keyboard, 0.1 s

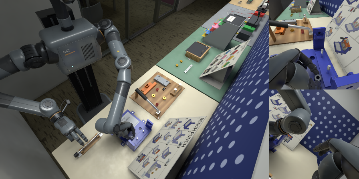R -266 735 224, 37 87 -33, 65 -50 -58, 96, tips 17 -13 122, 29 106 123, 6 107 125, -13 40 67. L 10 842 261, 37 84 -40, -57 -14 -81, 4, tips 17 -32 124, 25 -61 125, 6 -44 67, -13 -42 59. Base. Camera 874, 3 80 59, 100 -4 0

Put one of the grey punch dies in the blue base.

L> x4
